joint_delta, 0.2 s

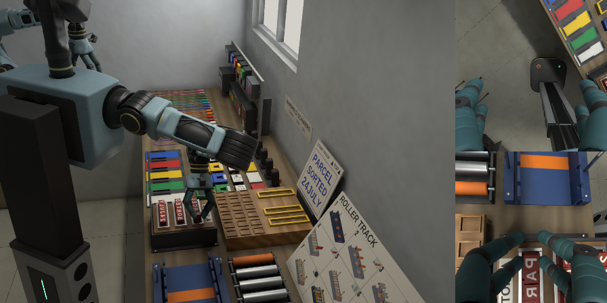R joints 12 80 -52 131 -112 93 105, 196 -337 61, -42 -19 -89, -57 82 9, 14, tips 19 -15 131, 19 15 131, -19 16 131, -19 -16 131. L joints 138 61 -109 123 -58 98 -29, 352 213 394, 0 0 -100, 0 -100 0, 112, tips 19 66 131, 19 -66 131, -19 -66 131, -19 66 131. Torso joints 819. Base. Camera -768 -871 911, 79 36 -49, 42 -91 2

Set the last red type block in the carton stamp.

R498494498489494497493499t500500500i500500500m500493498r500507497
